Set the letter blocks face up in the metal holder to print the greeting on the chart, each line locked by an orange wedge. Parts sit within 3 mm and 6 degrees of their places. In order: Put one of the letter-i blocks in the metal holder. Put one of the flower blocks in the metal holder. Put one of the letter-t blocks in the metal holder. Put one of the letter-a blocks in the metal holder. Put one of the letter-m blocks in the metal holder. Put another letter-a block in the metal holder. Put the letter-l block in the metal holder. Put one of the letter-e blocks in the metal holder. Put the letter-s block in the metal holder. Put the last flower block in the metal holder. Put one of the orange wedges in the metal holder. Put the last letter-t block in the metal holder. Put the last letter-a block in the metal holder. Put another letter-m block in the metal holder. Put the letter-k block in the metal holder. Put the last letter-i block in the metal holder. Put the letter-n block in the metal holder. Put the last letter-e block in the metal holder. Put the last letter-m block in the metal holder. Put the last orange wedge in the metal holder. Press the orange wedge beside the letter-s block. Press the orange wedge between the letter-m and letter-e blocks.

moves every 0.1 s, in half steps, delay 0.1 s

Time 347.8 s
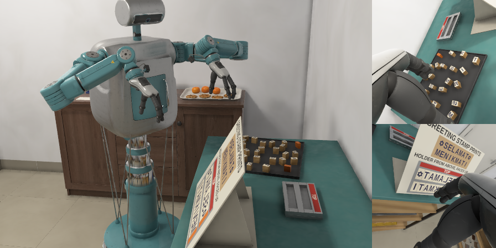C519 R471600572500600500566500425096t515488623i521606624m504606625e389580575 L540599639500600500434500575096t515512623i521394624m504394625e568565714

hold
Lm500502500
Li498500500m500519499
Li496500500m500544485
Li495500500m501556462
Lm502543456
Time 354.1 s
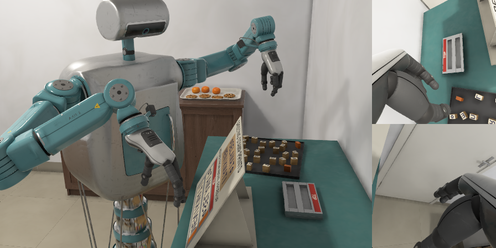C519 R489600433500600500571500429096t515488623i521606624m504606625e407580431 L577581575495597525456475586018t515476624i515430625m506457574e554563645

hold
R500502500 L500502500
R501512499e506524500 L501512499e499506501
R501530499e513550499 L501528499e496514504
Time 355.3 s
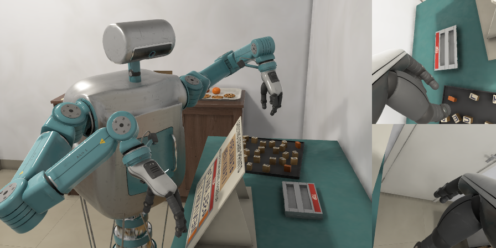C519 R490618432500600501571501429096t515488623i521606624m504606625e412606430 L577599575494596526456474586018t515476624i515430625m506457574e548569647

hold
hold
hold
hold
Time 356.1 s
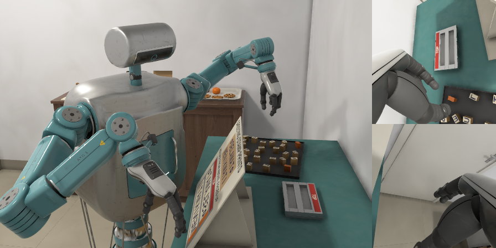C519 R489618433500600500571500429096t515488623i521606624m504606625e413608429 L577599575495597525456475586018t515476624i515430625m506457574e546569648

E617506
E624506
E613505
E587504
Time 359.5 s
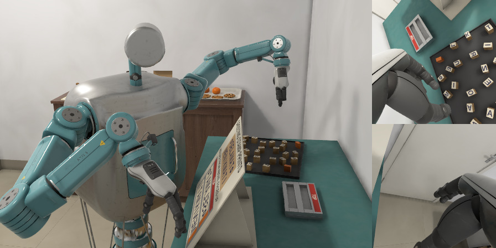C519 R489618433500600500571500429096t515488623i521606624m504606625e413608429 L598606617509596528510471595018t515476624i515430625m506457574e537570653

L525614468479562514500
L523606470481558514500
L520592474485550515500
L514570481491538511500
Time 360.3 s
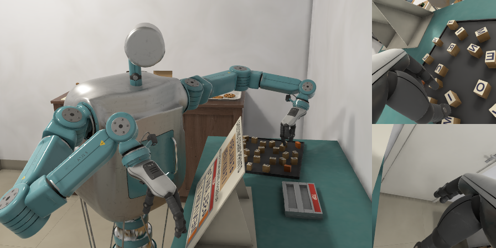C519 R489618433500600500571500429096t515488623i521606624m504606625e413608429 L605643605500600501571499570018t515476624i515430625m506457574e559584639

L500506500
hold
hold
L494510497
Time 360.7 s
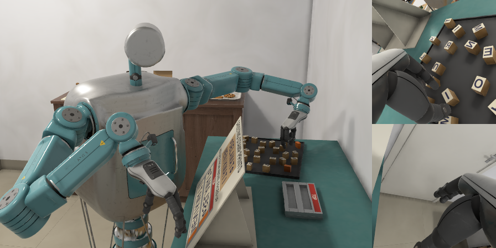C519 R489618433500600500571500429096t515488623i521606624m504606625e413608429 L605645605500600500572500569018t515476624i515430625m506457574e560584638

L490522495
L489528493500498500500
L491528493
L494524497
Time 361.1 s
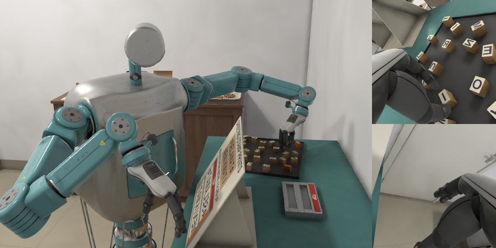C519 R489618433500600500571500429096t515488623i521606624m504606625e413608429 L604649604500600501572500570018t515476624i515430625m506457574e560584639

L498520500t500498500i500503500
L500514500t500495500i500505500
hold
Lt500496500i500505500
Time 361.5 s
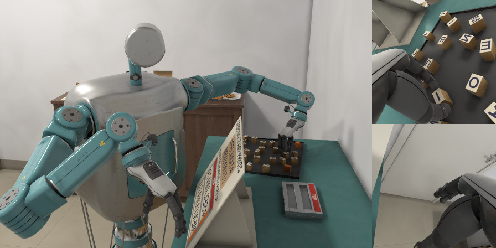C519 R489618433500600500571500429096t515488623i521606624m504606625e413608429 L603653604500600500571500570015t515475624i515433625m506457574e560585638

Lt500496500i500505500
Lt500500499i500501500
Lt501494499i501506498m500500499
Lt501488497i502512496m500500497
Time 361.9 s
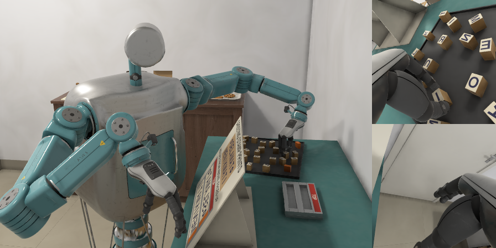C519 R489618433500600500571500429096t515488623i521606624m504606625e413608429 L603653604500600500571500570011t515472624i515435626m506457574e560585638

Lt501485496i502515495
Lm500500497
Lt501485495i502515495m500500497
Lt501485496m500500497
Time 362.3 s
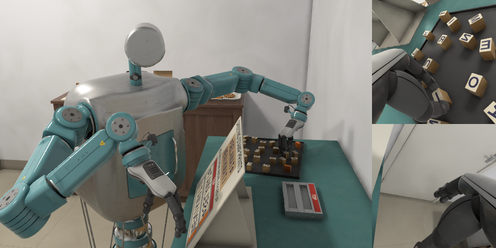C519 R489618433500600500571500429096t515488623i521606624m504606625e413608429 L603653604500600500571500570009t515471624i515437625m506456571e560585638

Lm500500497
Lm500500497
L500492500
L500482500m500500497
L500468500
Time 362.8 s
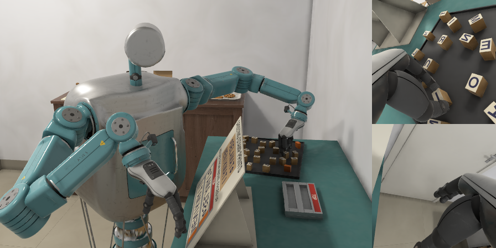C519 R489618433500600500571500429096t515488623i521606624m504606625e413608429 L603653604500600500571500570009t515470624i515437625m507456567e560585639

L500456498
L497454486500506500500m500499498
L495460469500512500500
L492476455500518500500
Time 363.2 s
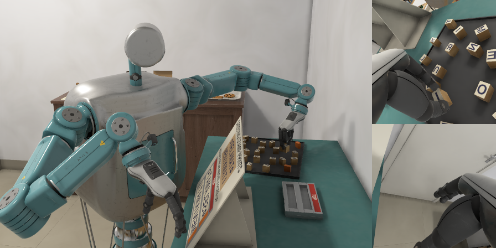C519 R489618433500600500571500429096t515488623i521606624m504606625e414608429 L603644603500600500573500569009t515470624i515437625m507456564e559583640

L491490443500524500500
L488496427500532502500
L486500412500538500500
R500500500 L481502396500544500500
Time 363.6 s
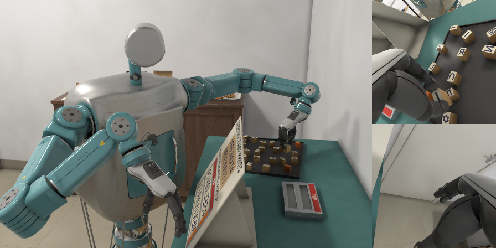C519 R489618433500600500571500429096t515488623i521606624m504606625e414608429 L601641591500600500584500555009t515470624i515437625m507455563e563586635

L478500384500548500500
L477500377500550500500e553524404
L478500380500550500500e545520398
L480500388500548500500e538516393
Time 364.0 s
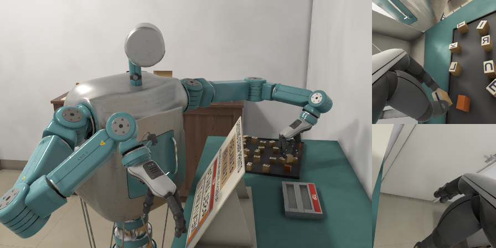C519 R489618433500600500571500429096t515488623i521606624m504606625e414608429 L596641567500600501597500523009t515470624i515437625m507455563e573591619

L481502398500544500500
L485502418500534500500
L489506441498526500500e512502435
L493512461498518500500e506494458
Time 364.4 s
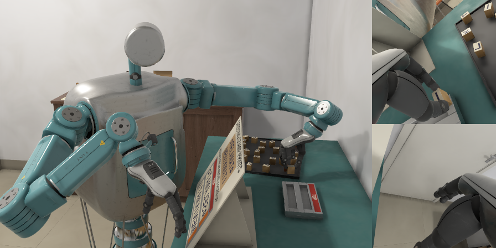C519 R489618433500600500571500429096t515488623i521606624m504606625e413608429 L592641545500600501600500491009t515470624i515437625m507455563e580595597

L494518475500510500500e502500474
L497512488500504500500e501500486
hold
hold
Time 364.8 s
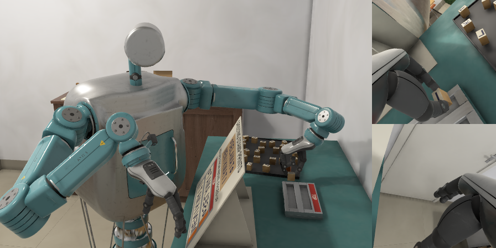C519 R489618433500600500571500429096t515488623i521606624m504606625e413608429 L591644539500600501598500482009t515470624i515437625m507455563e580594590

hold
L500508502
L498516504
L498520504500500498500
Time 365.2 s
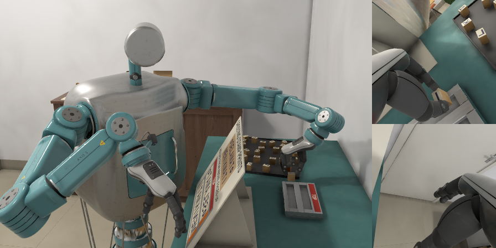C519 R489618433500600500571500429096t515488623i521606624m504606625e413608429 L591645539500600501598500482009t515470624i515437625m507455563e580594591

L500522502
L500522500
L500522502
L502518504
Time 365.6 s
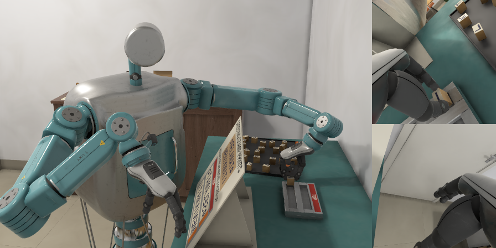C519 R489618433500600500571500429096t515488623i521606624m504606625e413608429 L591649540501600501598499482009t515470624i515437625m507455563e580596591

L502514504t501489497i502511497
Lt500496499i500504499
Lt500501500i500499500
Lt500502500i500499500
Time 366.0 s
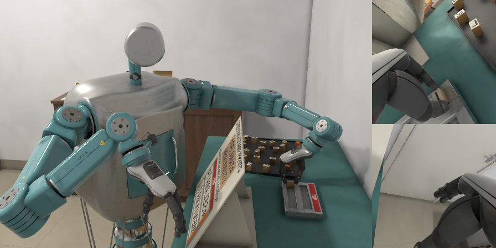C519 R489618433500600500571500429096t515488623i521606624m504606625e413608429 L591652540501600501598499482010t515471624i515436625m507455563e580597591

Lt500502500i500499500
Lt500502500i500498500
Lt500503500i500496500
Li500497500
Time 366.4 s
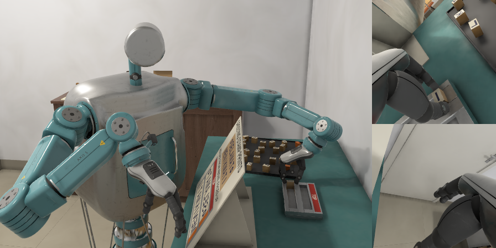C519 R489618433500600500571500429096t515488623i521606624m504606625e413608429 L591652540501600501598499482013t515473624i515434625m507455563e580597591

Lm500501505
Li500499500m500500506
Lm500500506
Lt500501500i500499500m500500506
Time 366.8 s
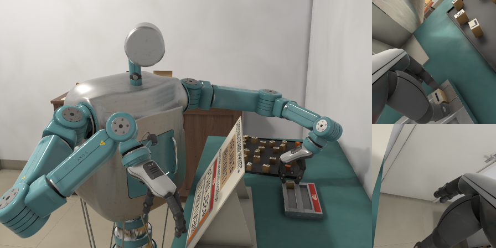C519 R489618433500600500571500429096t515488623i521606624m504606625e413608429 L591652540501600501598499482017t515475624i515431625m507456567e580597591

hold
Lm500501504
Lm499500502
L500498500
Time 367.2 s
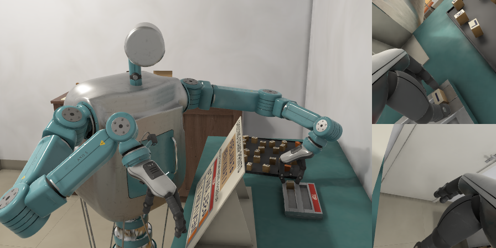C519 R489618433500600500571500429096t515488623i521606624m504606625e413608429 L591652540501600501598499482018t515476624i515430626m507456573e580597591

L500492500
L500482502m500500501
L503472508
L508468519500498500500
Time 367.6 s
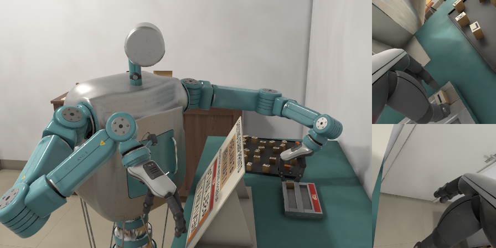C519 R489618433500600500571500429096t515488623i521606624m504606625e413608429 L591649541501600501598499482018t515476624i515430626m506457574e580596592

L515476535500496502500
L522486552500494502500
L526494567500494500500
L531498581500494500500
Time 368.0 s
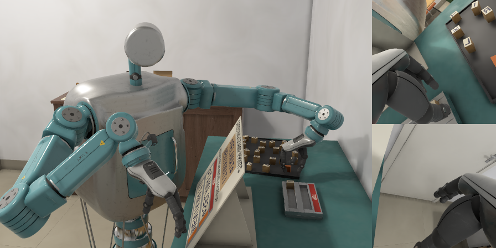C519 R489618433500600500571500429096t515488623i521606624m504606625e413608429 L595645549500600500599500485018t515476624i515430626m506457574e580594597

L538500598500492500500
L544500612500490500500
L546500614500490500500e483484555
L541500606500490500500e486484543
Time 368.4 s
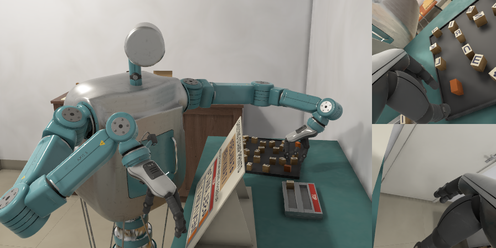C519 R489618433500600500571500429096t515488623i521606624m504606625e413608429 L603645571500600500600500492018t515476624i515430626m506457574e577593610

L533500585502492500500e490486527
L525504562502494500500e495488514
L516510542
L512516525
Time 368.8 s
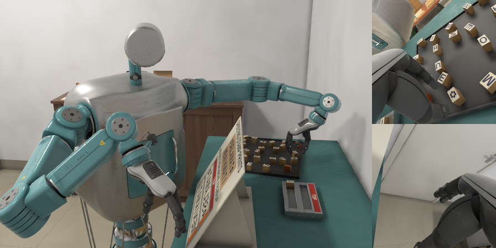C519 R489618433500600500571500429096t515488623i521606624m504606625e413608429 L610645588500600500600500497018t515476624i515430626m506457574e575590616

L507512513
hold
L498500500500498500500
hold
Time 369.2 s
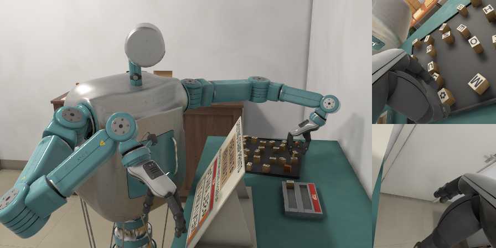C519 R489618433500600500571500429096t515488623i521606624m504606625e414609429 L611647590500600500600500497018t515476624i515430626m506457574e575590616

hold
L494506497
L486514497500502500500
L486520499
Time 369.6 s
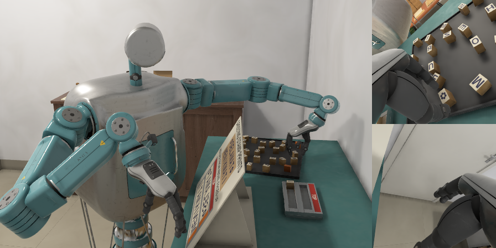C519 R489618433500600500571500429096t515488623i521606624m504606625e414609429 L610648590500600500600500498018t515476624i515430626m506457574e574590617

L490520501
L496520500
L500518500t501498500i500503500
L500512500t501496500i500506500
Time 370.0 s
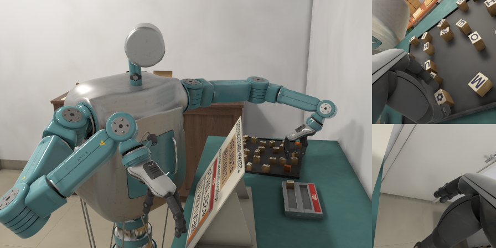C519 R489618433500600500571500429096t515488623i521606624m504606625e414609429 L608652590500600500600500497018t515476624i515430626m506457574e574591618

hold
Lt500496501i500506500
Lt500497500i500506500
Lt500501500i500502500
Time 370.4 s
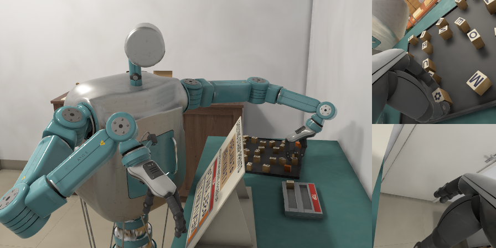C519 R489618433500600500571500429096t515488623i521606624m504606625e414609429 L608653590500600500600500497011t515472625i515435626m506457574e574592618

Lt500495498i501507498m500500499
Lt501488497i502512496m500500497
Lt501483495i502515494
Li502514495m500500497
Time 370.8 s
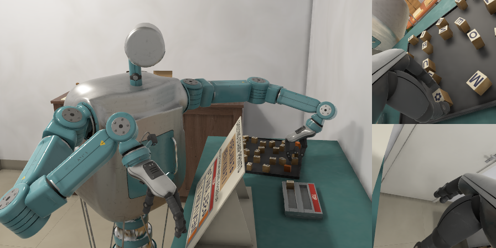C519 R489618433500600500571500429096t515488623i521606624m504606625e414609429 L608653590500600500600500497010t515472624i516438625m506456573e574591618

Lt501483495i502514495m500500497
Lm500500497
Lm500500497
L500498500
L500492500m500500497
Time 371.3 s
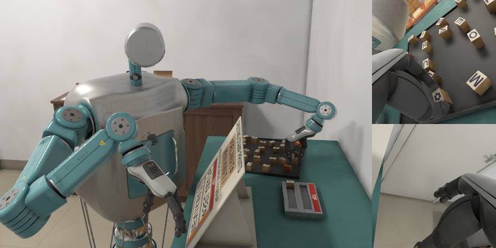C519 R489618433500600500571500429096t515488623i521606624m504606625e414609429 L608653590500600500600500497009t515472624i515438625m506456569e574591618

L500482500
L500468500
L500456496m500500497
L497454484502502500500
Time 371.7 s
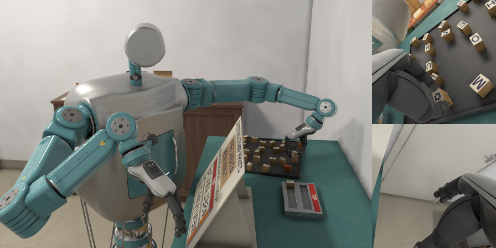C519 R489618433500600500571500429096t515488623i521606624m504606625e414609429 L608650590500600500600500497009t515471624i515438625m506456566e573591619

L497462470e507482487
L496476453500504500500m500499498e510484479
L493488441500506500500
L490496427500506502500
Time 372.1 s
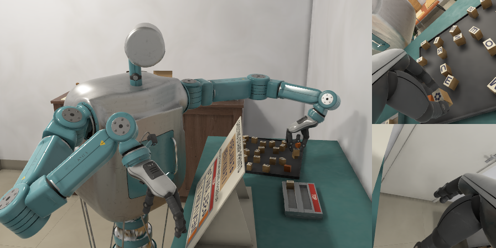C519 R489618433500600500571500429096t515488623i521606624m504606625e414609429 L607642584500600500600500495010t515471624i515438625m506456563e575587617

L490500409498508502500
L487502392500508500500
L486500382500510500500
L486500386498510500500
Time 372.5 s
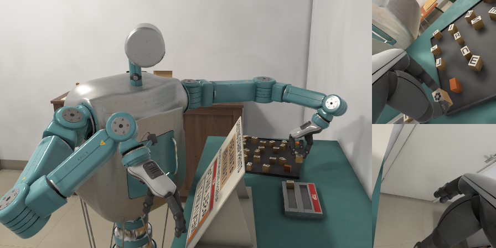C519 R489618433500600500571500429096t515488623i521606624m504606625e414609429 L605641565499600501599501490010t515471624i515438625m506455562e579588605

L487500396498508500500e509498416
L489502417500506500500
L493506439500506498500
L495514461
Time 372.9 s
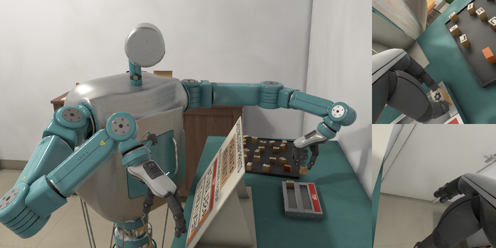C519 R489618433500600500571500429096t515488623i521606624m504606625e414608429 L602641543499600500599501483010t515471624i515438625m506455562e581589587

L498518476498502500500
L499512488
L499504494
hold
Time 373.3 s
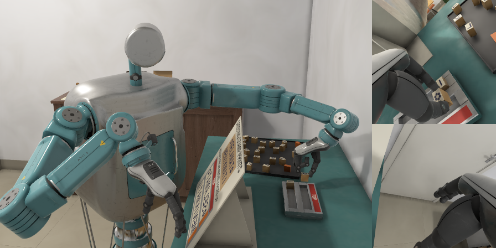C519 R489618433500600500571500429096t515488623i521606624m504606625e414609429 L602644537499600500598501481010t515471624i515438625m506455562e581590581

hold
L500508504500498498500
L498516504
L498520504500498500500
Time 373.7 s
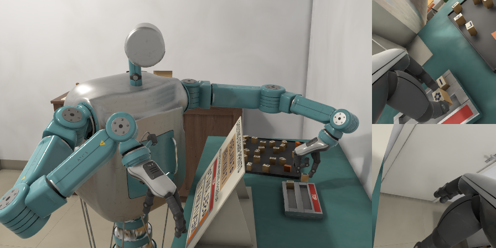C519 R489618433500600500571500429096t515488623i521606624m504606625e414609429 L602645537500600500598500482010t515471624i515438625m506455562e581590581

L500522502
L500522502
L500522502
L502520502t502484496
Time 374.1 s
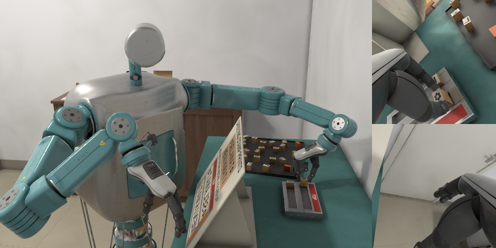C519 R489618433500600500571500429096t515488623i521606624m504606625e414609429 L601649537500600500599500483010t515471624i515438625m506455562e581593582

L502514502t502488497i502511497
Lt501496499i501504499
Lt500501500i500499500
Lt500501500i500499500
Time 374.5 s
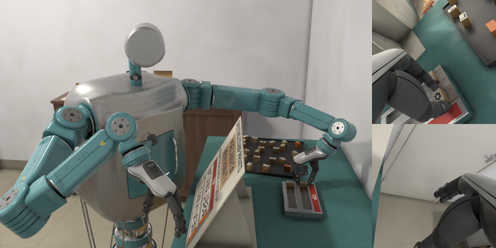C519 R489618433500600500571500429096t515488623i521606624m504606625e414609429 L601652538500600500598500483010t515472624i516437625m506455562e581594581

Lt500502500i500499500
Lt500502500i500498500
Lt500502500
L500498500
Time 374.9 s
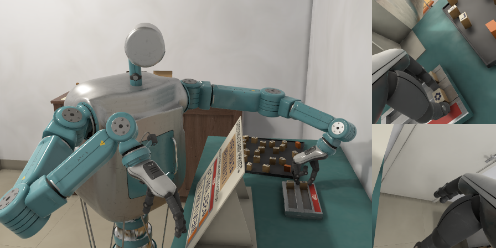C519 R489618433500600500571500429096t515488623i521606624m504606625e414609429 L601652538500600500599500483014t515474624i515435625m506455562e581594582

L500492500t500499500i500498500m500501505
L500484500t500501500i500496500m500501506
L495472506502496500500m500499507
L487466513502490500500m500500505
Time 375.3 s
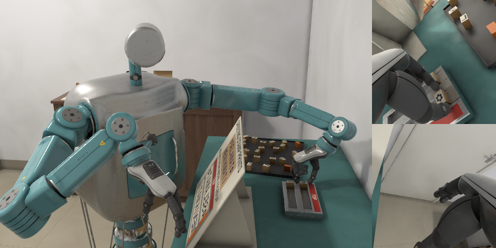C519 R489618433500600500571500429096t515488623i521606624m504606625e414609429 L602651538500600500599500483015t515475624i515433625m506456566e581593582

L476472524502482500500m500499504e501482554
L465484535504472500500
L456494546506464501500m500500502
L447498556506458501500
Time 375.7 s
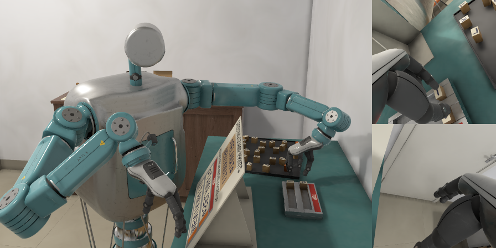C519 R489618433500600500571500429096t515488623i521606624m504606625e413608429 L597645543501600502600499496018t515476624i515430626m506455571e581590593

L434498568506446503500
L423500580508436505500m500500502
L416500587508432505500
L414500589507432507500m500500501
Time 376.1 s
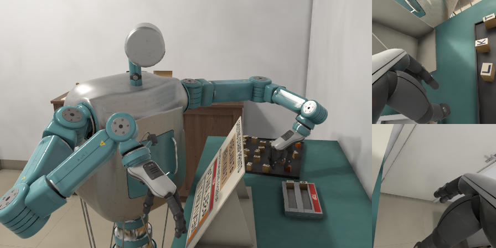C519 R489618433500600500571500429096t515488623i521606624m504606625e413608429 L583645557499600507594499533018t515476624i515430626m507456573e574589618

L414500591507430509500
L416500589507430509500e377470618
L420500585505434508500e369472597
L427500576503442508500e367472577
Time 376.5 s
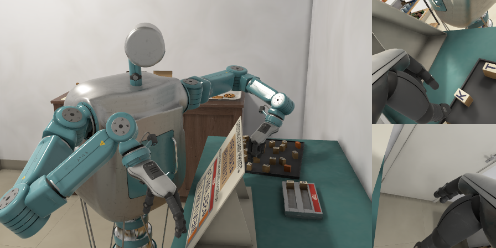C519 R489618433500600500571500429096t515488623i521606624m504606625e413609429 L564645576490599510566499575018t515476624i515430626m507456574e552583646

L442502563503452508500e385474552
L458504546501464506500
L471510532502476504500
L482516521502486504500
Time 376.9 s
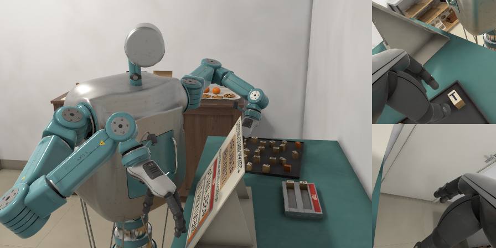C519 R489618433500600500571500429096t515488623i521606624m504606625e413608429 L551645589482598507535500594018t515476624i515430626m507456574e527578658

L493512509
L498504504500498500500
hold
L500500500
